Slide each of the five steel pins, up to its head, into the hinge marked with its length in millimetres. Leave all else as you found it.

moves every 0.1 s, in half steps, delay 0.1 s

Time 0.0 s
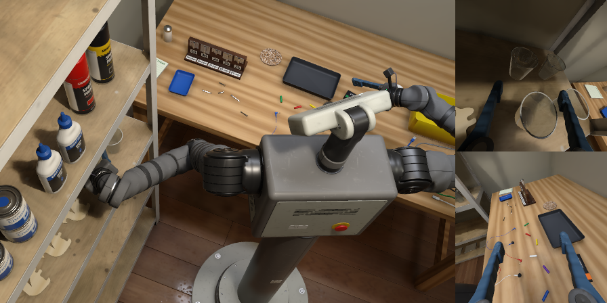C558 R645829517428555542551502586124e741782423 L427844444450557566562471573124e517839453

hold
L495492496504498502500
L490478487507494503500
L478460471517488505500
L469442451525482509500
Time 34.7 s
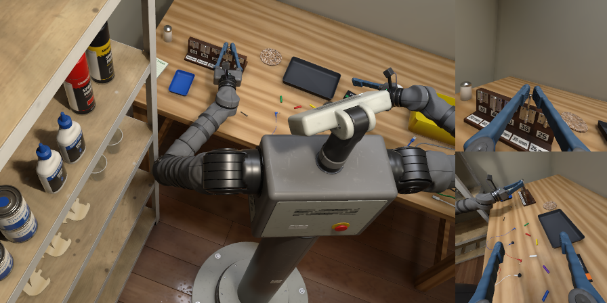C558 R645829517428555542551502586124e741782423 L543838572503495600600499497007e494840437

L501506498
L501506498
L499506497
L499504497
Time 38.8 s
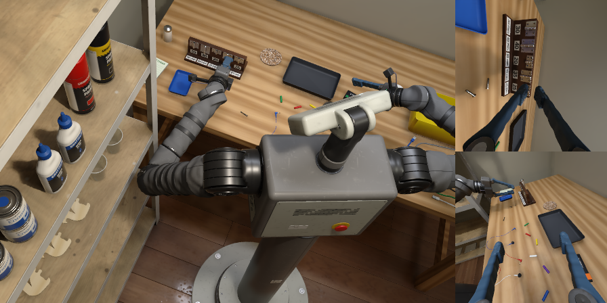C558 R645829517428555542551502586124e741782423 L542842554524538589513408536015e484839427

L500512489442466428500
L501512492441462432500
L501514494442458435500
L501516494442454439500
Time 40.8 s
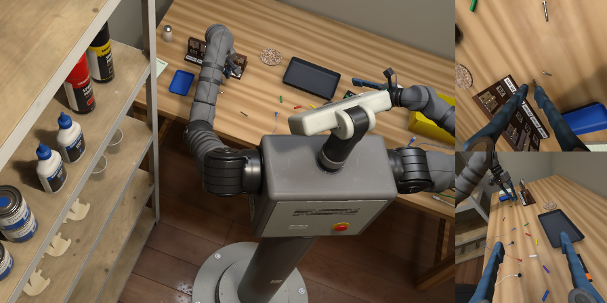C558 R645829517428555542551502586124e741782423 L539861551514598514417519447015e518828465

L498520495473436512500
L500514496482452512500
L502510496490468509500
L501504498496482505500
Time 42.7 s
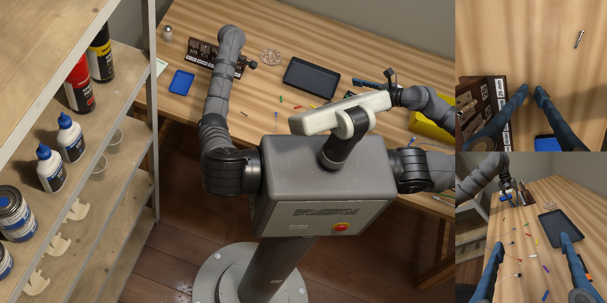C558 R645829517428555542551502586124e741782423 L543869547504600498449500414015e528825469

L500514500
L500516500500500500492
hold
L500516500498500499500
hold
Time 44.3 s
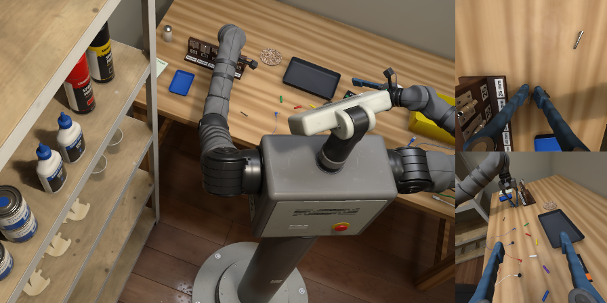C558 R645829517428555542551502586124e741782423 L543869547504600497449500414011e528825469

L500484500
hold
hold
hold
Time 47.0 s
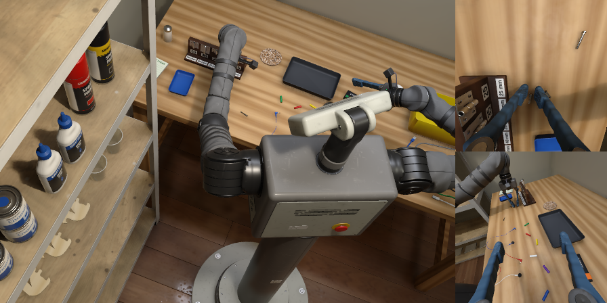C558 R645829517428555542551502586124e741782423 L543869547503600498450500413014e528825469

hold
hold
hold
L499506497
L499500497
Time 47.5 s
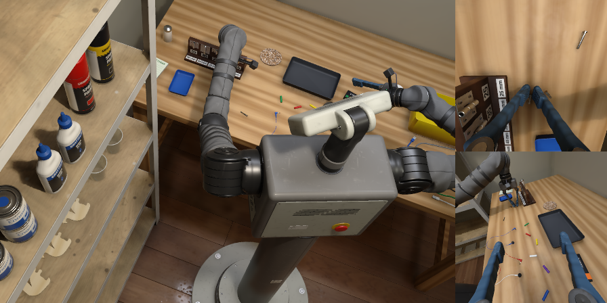C558 R645829517428555542551502586124e741782423 L543869548503600499450500413006e528825469

L499492497
L499486497
L500480500
L502478501
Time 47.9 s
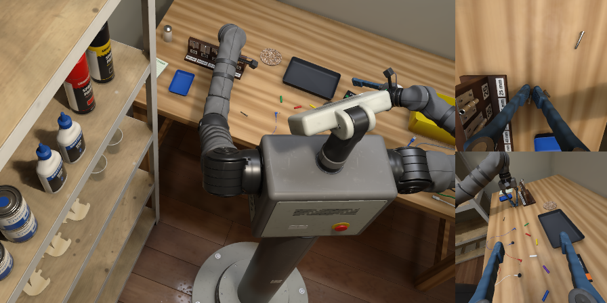C558 R645829517428555542551502586124e741782423 L543868547503600498450500413006e528825469

hold
L500490500
L500496500
hold
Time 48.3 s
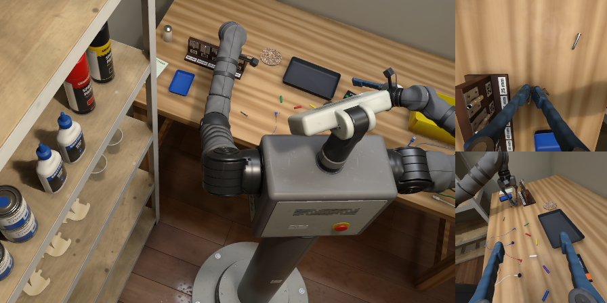C558 R645829517428555542551502586124e741782423 L543866547503600498450500413006e529824469

hold
hold
L500496500501514498500
L500490500502530496500
L501480498508556497500
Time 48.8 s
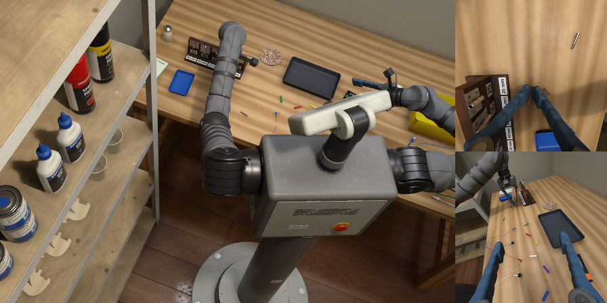C558 R645829517428555542551502586124e741782423 L543865547504600498447500415006e529824470

L501474498516576498500
L502470496524588500500
L503470499530592502500
L503470499534592507500
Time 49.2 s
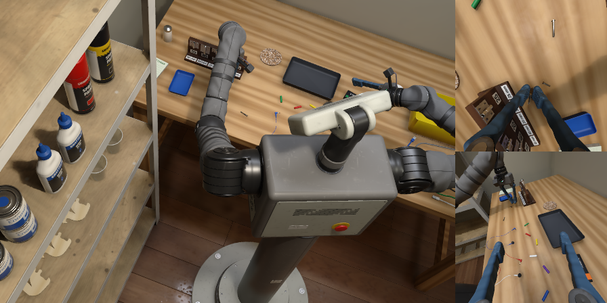C558 R645829517428555542551502586124e741782423 L543861547505600506417508445007e526826468

L504472500535590509500
L504472502537588514500
L505474502538586517500
L507476503540586522500
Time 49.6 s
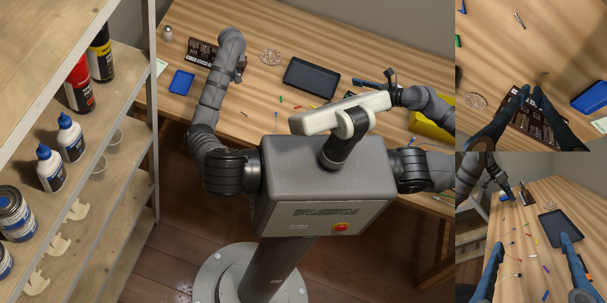C558 R645829517428555542551502586124e741782423 L544856547507597524400508495007e518831462

L507476503541584527500
L506478505541584531500
L506478505543582537500
L506480505544580539500
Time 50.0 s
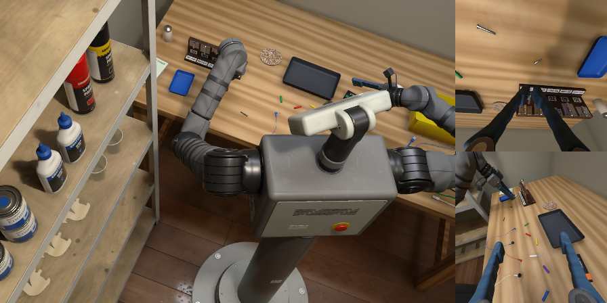C558 R645829517428555542551502586124e741782423 L545852548508590542410488541007e508834456

L508482506544578544500
L508484508544574548500
L508484508544572553500
L509484509546568558500
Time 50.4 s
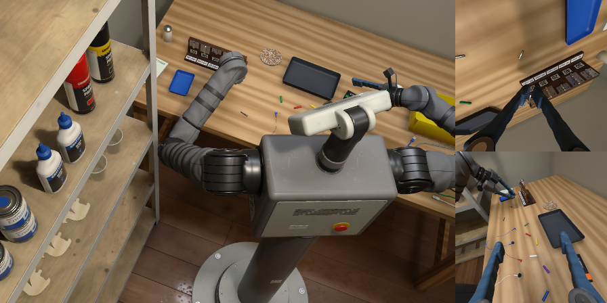C558 R645829517428555542551502586124e741782423 L546849549508579560442455568006e497834450

L509486509547566562500
L511490509545562566500
L509492509546560569500
L511492509546556573500
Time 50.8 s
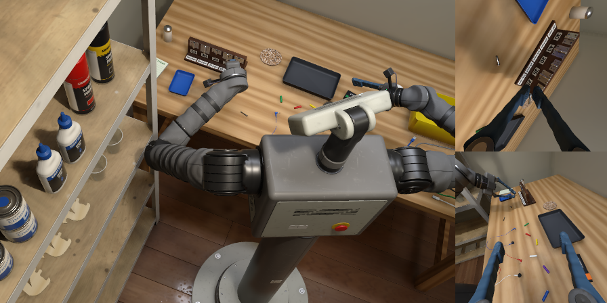C558 R645829517428555542551502586124e741782423 L548847551508564576490424565006e487831445

L511494509545550575500
L512496512546546579500
L512498512545540581500
L510500513544536583500
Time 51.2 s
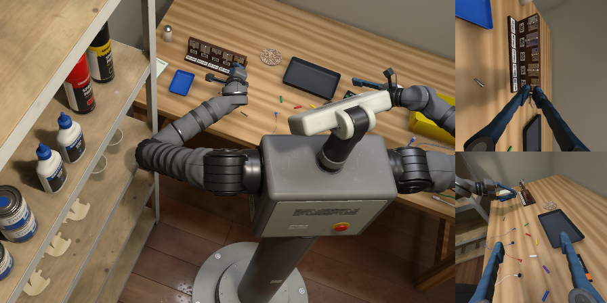C558 R645829517428555542551502586124e741782423 L550846553507546589542418539006e481828443

L511502514543532585500
L511504514542526587500
L511506516542522589500
L511508516541516590500
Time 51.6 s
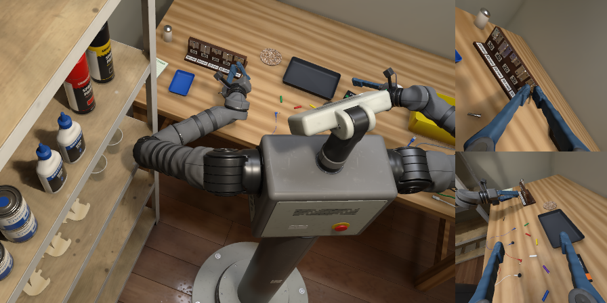C558 R645829517428555542551502586124e741782423 L551847555506526596581443511006e479826444

L510506517539512590500
L509506519533506578500
L508504521527502562500e523496528
L504502526516500538500
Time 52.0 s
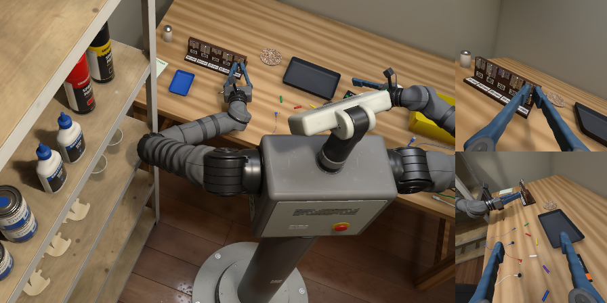C558 R645829517428555542551502586124e741782423 L553848558503508600599488498006e482826447

L503502528507500518500
L500500529
L500500524
L500500520
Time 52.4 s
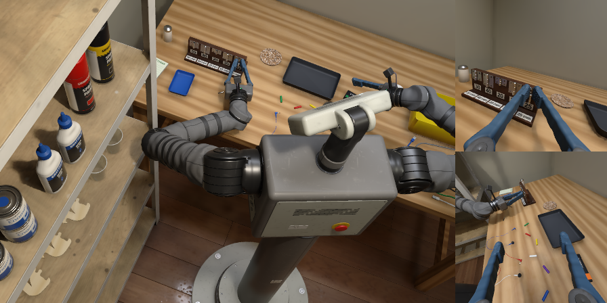C558 R645829517428555542551502586124e741782423 L553848562503503600600500497006e485825451

L502500516
L501500513
L500500509
L501500507
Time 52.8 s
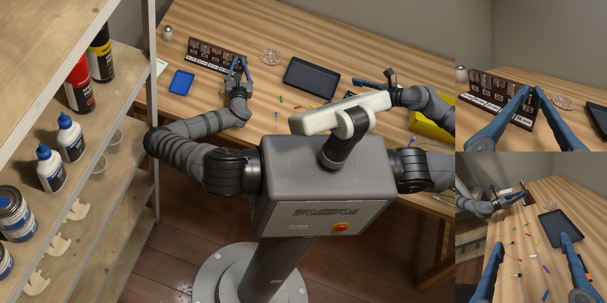C558 R645829517428555542551502586124e741782423 L553848565503503600600500497007e486824453

L500500509
hold
hold
hold
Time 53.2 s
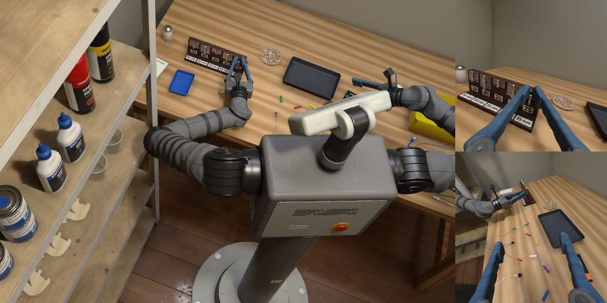C558 R645829517428555542551502586124e741782423 L553848565503503600600500497007e486824453

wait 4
L499500497
L500498491
L498492486
L495482482
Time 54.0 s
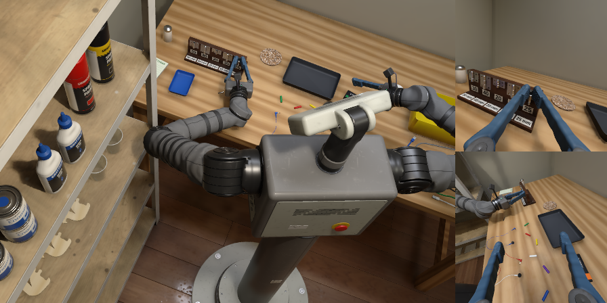C558 R645829517428555542551502586124e741782423 L554848565503503600600500497007e486824453

L494464489
L496450498497500501500
L500448511496500500500
L504458521494500499500
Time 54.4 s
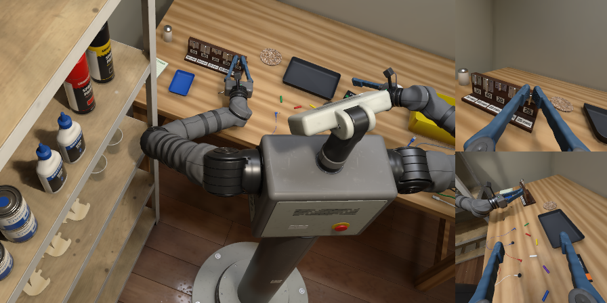C558 R645829517428555542551502586124e741782423 L553844563503503600600500497007e484823452

L505476522
L506492520
L503502512498500499500
hold
